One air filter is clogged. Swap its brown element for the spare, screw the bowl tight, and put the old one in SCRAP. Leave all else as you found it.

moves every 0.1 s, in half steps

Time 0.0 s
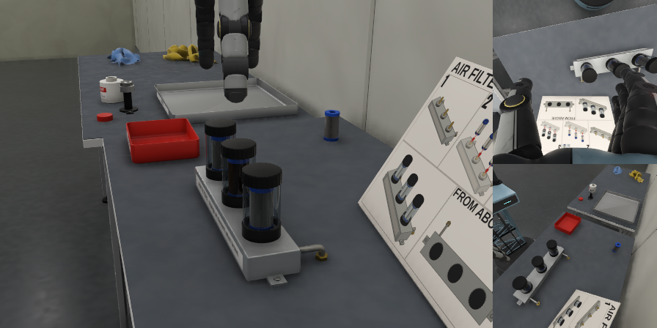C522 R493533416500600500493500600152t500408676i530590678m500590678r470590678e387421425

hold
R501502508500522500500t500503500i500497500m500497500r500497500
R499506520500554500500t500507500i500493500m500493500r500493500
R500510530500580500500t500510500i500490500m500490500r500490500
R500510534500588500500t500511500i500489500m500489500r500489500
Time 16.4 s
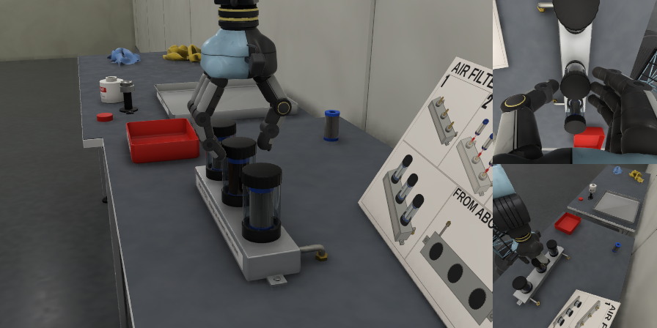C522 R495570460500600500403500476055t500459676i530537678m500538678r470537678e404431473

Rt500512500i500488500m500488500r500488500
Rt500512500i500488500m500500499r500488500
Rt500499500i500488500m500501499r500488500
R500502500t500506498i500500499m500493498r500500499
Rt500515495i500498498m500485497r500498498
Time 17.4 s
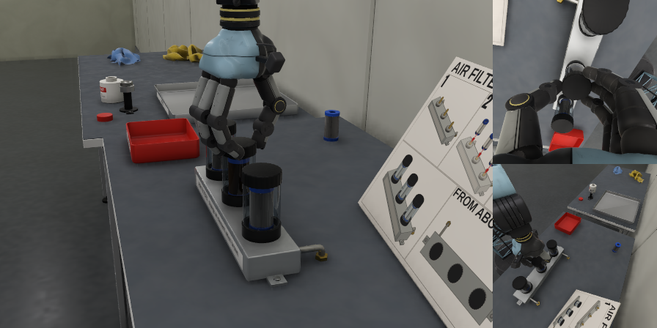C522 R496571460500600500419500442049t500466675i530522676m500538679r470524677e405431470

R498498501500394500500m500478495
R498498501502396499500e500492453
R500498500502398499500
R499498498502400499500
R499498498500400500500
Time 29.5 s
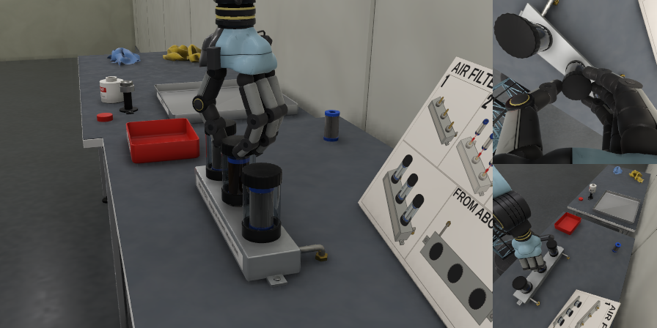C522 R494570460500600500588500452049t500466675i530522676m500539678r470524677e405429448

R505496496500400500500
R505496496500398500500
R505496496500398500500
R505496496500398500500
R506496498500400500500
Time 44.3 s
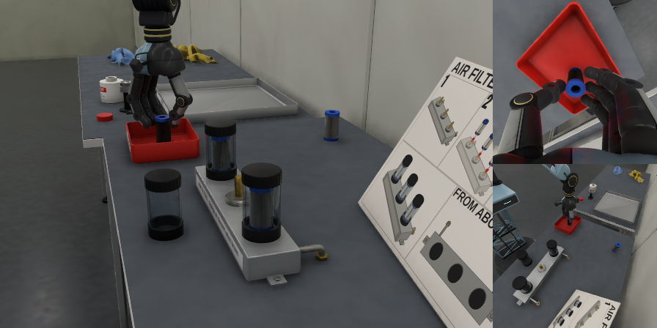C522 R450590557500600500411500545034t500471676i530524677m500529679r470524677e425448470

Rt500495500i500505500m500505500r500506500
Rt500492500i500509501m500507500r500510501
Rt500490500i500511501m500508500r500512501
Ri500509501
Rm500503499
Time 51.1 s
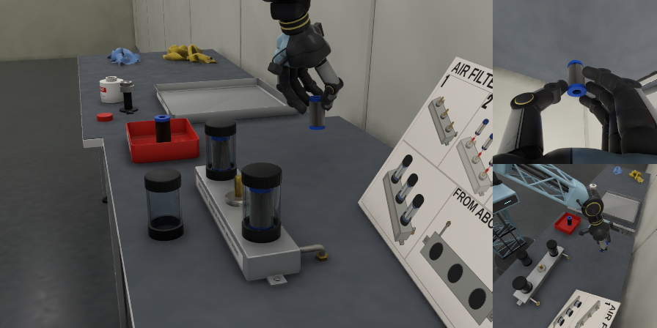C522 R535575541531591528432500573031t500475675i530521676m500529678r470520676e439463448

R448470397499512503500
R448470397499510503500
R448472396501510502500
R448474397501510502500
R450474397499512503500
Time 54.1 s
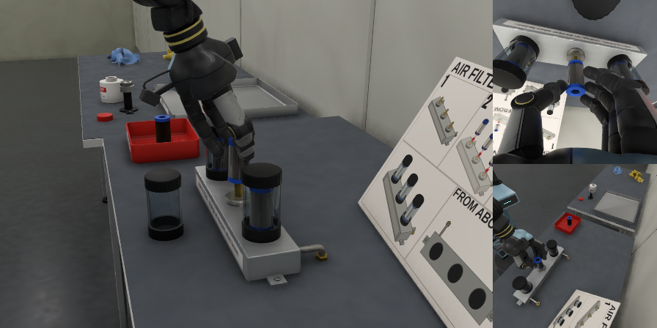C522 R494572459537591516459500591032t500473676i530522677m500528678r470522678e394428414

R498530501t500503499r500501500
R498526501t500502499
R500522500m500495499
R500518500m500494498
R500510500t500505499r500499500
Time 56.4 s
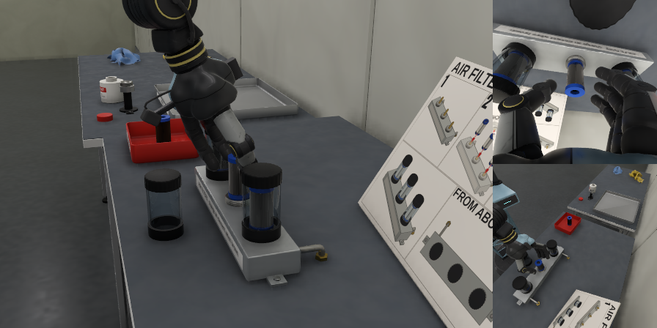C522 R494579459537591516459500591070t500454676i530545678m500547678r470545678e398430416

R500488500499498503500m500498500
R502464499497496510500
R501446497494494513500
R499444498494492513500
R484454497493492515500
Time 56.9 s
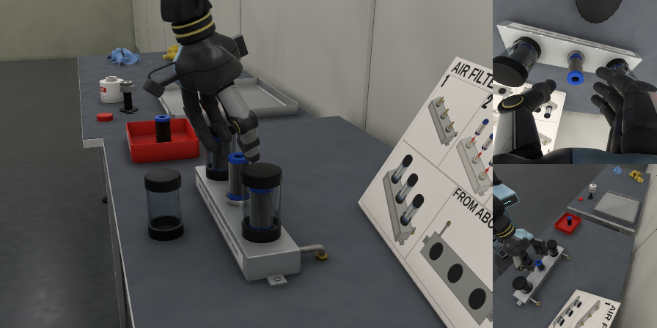C522 R494570459529595514455500589069t500453676i530545678m500546678r470545678e395429411

R464464488492492518500
R439476479490490519500
R420486473488488521500
R410498473485486524500
R409508471485486524500e478490497
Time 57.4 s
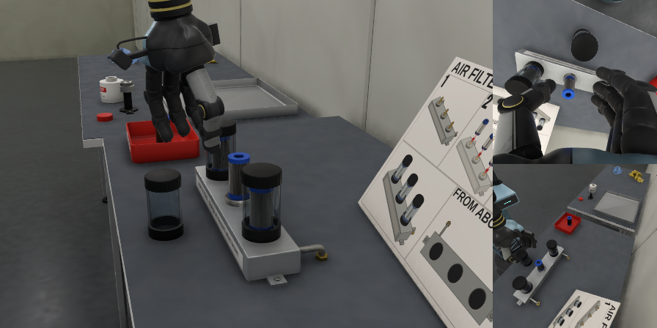C522 R476565453512599506446501584069t500453676i530545678m500545678r470545678e387425410

R422518477487488524500
R443526482490492519500
R469526490492494513500
R486516497
hold
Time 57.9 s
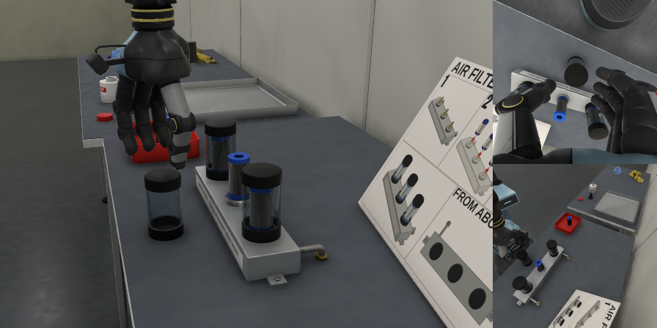C522 R465570450500600500442500581069t500453676i530545678m500545678r470545678e387426410

hold
hold
R499518498
R499536498
R499544498
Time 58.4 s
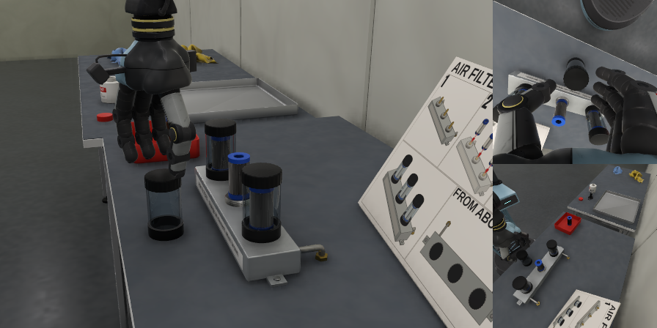C522 R465575450500600500442500581069t500453676i530545678m500545678r470545678e389427409

R502538499
R500534500
R500532500
R498520501
hold
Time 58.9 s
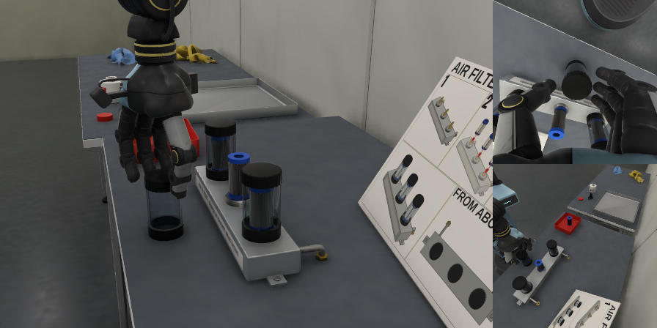C522 R465582450500600500442500581069t500453676i530545678m500545678r470545678e395430408

hold
R500500500
hold
Rt500504500i500497500m500496500r500497500
Rt500507500i500493500m500493500r500493500
Rt500510500i500490500m500490500r500490500
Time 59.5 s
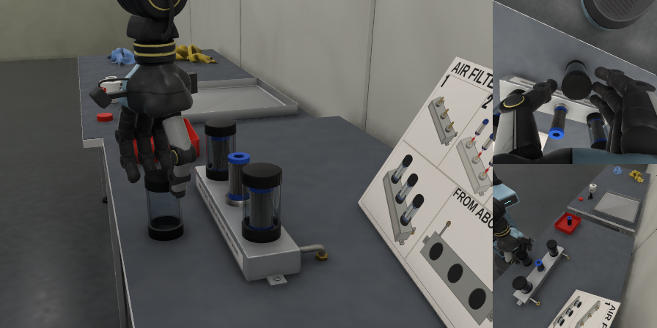C522 R465582450500600500442500581062t500456676i530542678m500541678r470542678e395430408

Rt500512500i500488500m500489500r500488500
Rt500512500i500488500m500499500r500488500
Rt500504500i500488500r500488500
Rt500498500i500488500r500488500
Rt500504499i500500499m500493499r500500499
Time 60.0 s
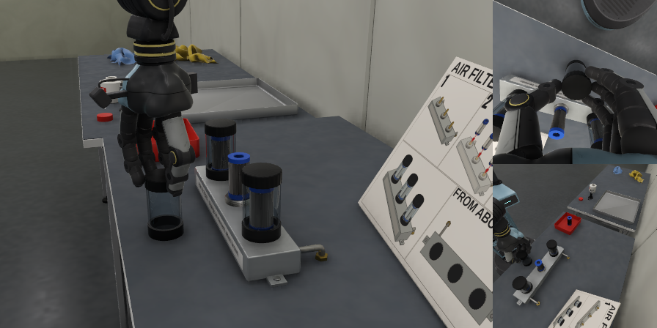C522 R465582450500600500442500581054t500463676i530525678m500540679r470525678e395430408

Rt500515496i500498498m500487497r500498498
Rt500526492i500495497m500485497r500495497
R500488500500492500500t500526491i500492497m500484496r500492497
R500468500500478500500t500524492i500492498m500480496r500491498
R504452501500466500500i500492498m500478495r500490497
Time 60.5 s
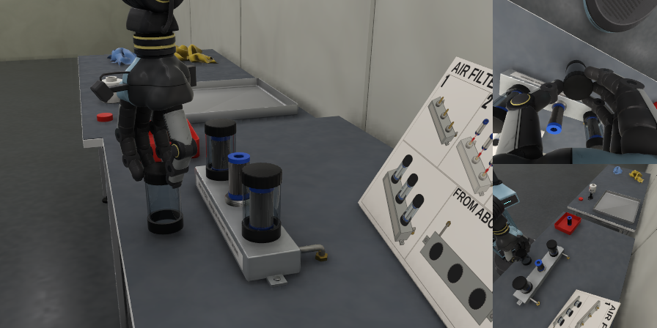C522 R465578450500600500434500575049t500468675i530524676m500541679r470526677e393430408

R509446501498462501500
R516448503500462500500
R520450508500462500500
R524454508500462500500
R529456511500462500500
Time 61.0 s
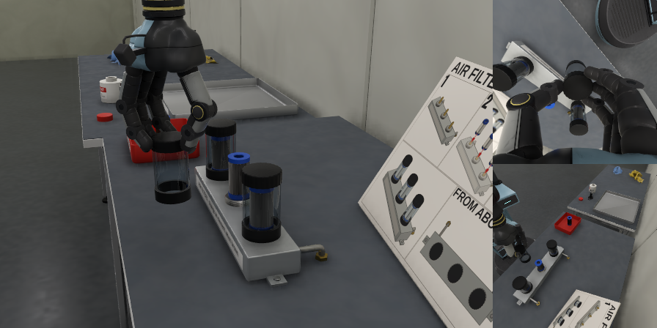C522 R470565451500600500413500550049t500468675i530524676m500541679r470526677e389428404

R533458509500462500500
R535460509500462500500
R536462512500462500500e518520479
R537464514500462500500e520522480
R539466514500462500500e523524481
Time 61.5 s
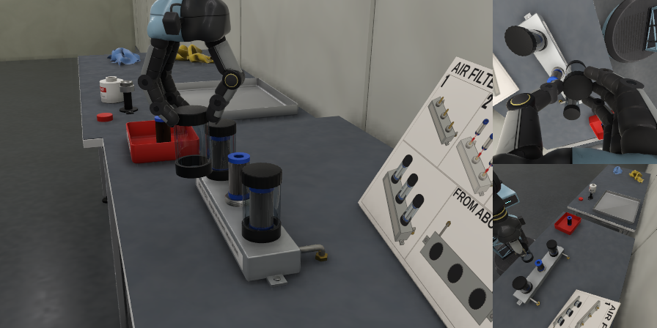C522 R479556454500600500402500518049t500468675i530524676m500541679r470525677e392432399

R541466513500462500500e527522486
R543468514500462500500e529524487
R543468514499464498500e530524489
R543472514499464498500e533528490
R544474516500462500500e535528492
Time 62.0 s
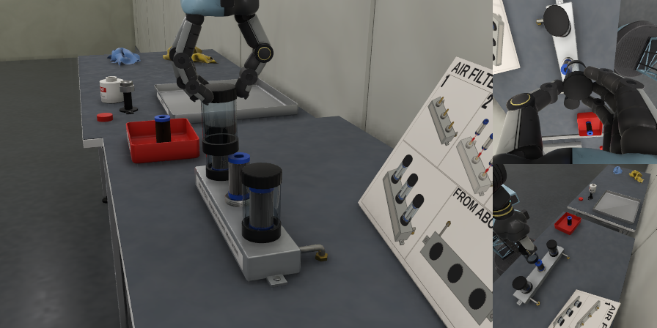C522 R489548457500600500401500485049t500468675i530524676m500541679r470525677e399439396

R541486515500462500500
R534502511500466500500
R522510507499476498500
R510506505499488498500
R503500501
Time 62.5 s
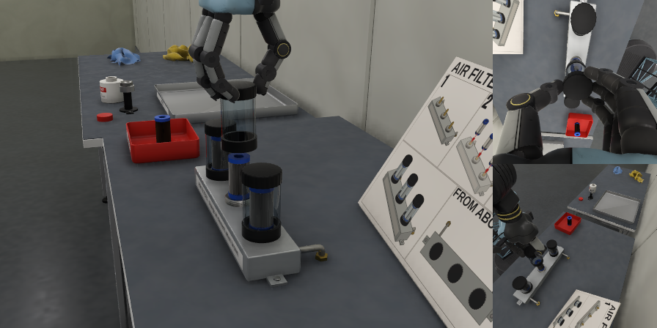C522 R496548460500600500407500465049t500468675i530524676m500541679r470525677e406445395

hold
hold
R498516501
R499532503
R499554503
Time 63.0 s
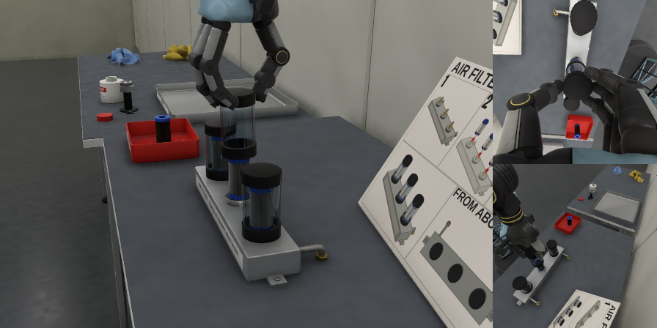C522 R495552460500600499406500465049t500468675i530524676m500541679r470525677e407445395

R501562502
R500568500
R500564500502500499500
R497552499
R500536500
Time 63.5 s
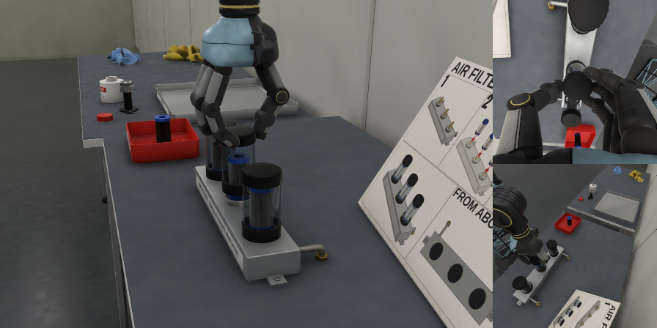C522 R495567460500600500406500465049t500468675i530524676m500541679r470525677e413451394

R498524501e511516496
R499520503
R500514500
R500504500
hold
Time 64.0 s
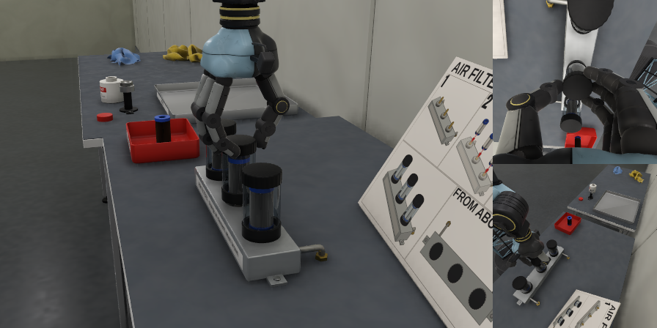C522 R496571460500600500406500465049t500468675i530524676m500540678r470525676e414453393

hold
R497502499500538500500
R499502498500578500500
R499504498500600500500
R499504498500602500500
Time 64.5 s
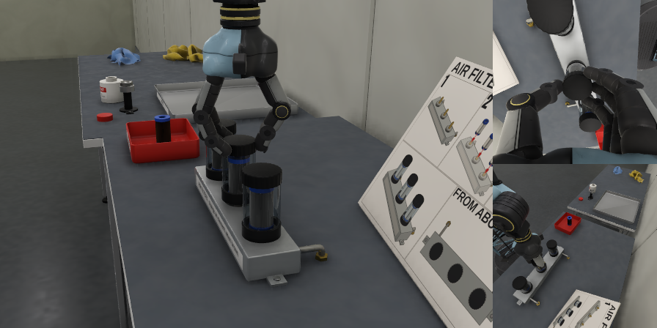C522 R496571459500600500401500514049t500468675i530523676m500540678r470525676e413448399

R499504498500602500500
R497504499500604500500e490470542
R497504499500604500500
R497504499500606500500
R498504501500606500500
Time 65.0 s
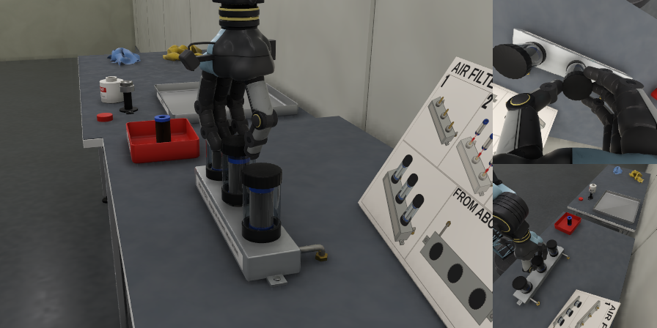C522 R495571458500600500450500586049t500468675i530523676m500540678r470525676e410441410

R498504501500606500500
R499504503500606500500
R499504503500606500500
R499504504500606500500
R499504504500606500500e497486544
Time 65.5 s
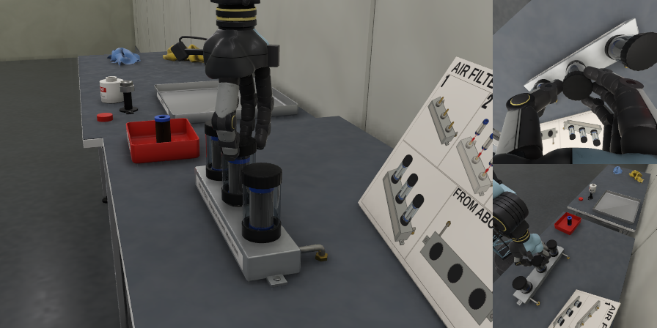C522 R494571459500600500537500593049t500468675i530523676m500540678r470524676e408434423

R501504504500606500500
R501504504500606500500
R502504506500606500500
R504504505500604500500
R504504505500604500500
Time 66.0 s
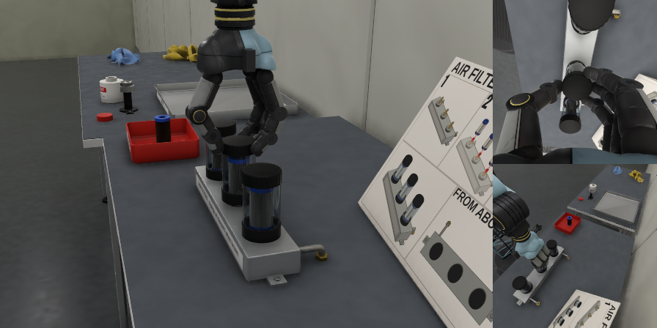C522 R494571459500600500596500528049t500467675i530523676m500540678r470524676e406431434

R503504503500602500500
R505504502500602500500r500493498
R505504502500600500500e502498535
R505504502500602500500
R507504502500602500500
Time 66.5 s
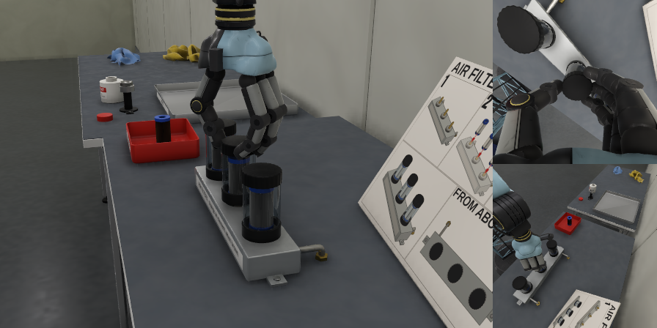C522 R494571460500600501583500444049t500467675i530523676m500540678r470524676e405429444

R507504502498602501500
R506504500498600501500
R506504500500600500500
R506504500499602498500e501502532
R506504498499602498500
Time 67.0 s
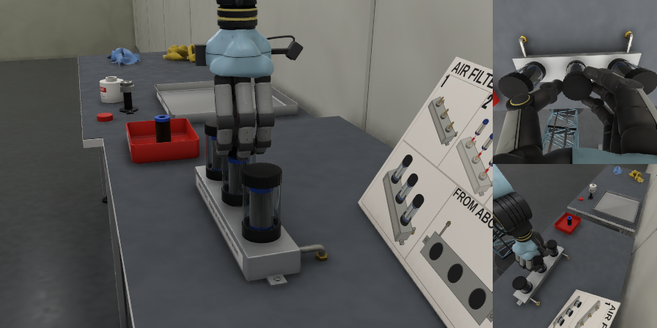C522 R495571461500600500511500401049t500467675i530523676m500540678r470524676e405429453

R506504498500602500500
R505504496500604500500
R505504496500606500500
R505504496500606500500
R503504497500606500500
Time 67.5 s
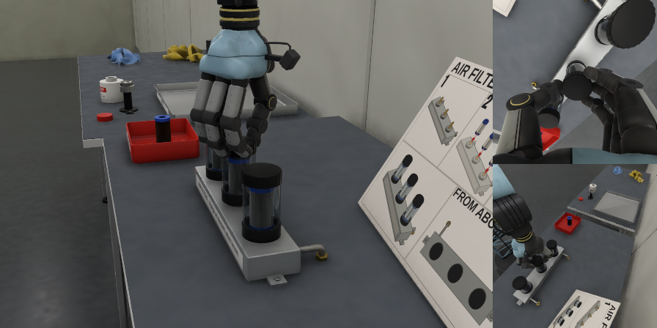C522 R496571461500600500436500423049t500467675i530523676m500540678r470524676e405430463

R503504497498606501500
R503504497498596501500e501508533
R501504497500562500500
hold
hold
